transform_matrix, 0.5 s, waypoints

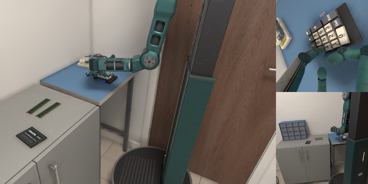R 415 -164 46, 14 -57 -81, -19 79 -59, 11, tips 0 -1 152, 17 10 112, -17 10 112. Base. Camera 43 939 632, 10 -85 -52, -98 -17 9
matrix: -0.971 -0.191 0.143 0.415 -0.239 0.788 -0.568 -0.164 -0.004 -0.585 -0.811 0.046; gripper: 0.011; thumb: 0.000 -0.001 0.152; index: 0.017 0.010 0.112; middle: -0.017 0.010 0.112
base: 0.000 0.000 0.000

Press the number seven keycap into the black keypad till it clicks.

matrix: -0.971 -0.198 0.136 0.412 -0.240 0.796 -0.555 -0.173 0.002 -0.572 -0.821 0.054; gripper: 0.010; thumb: 0.000 0.001 0.153
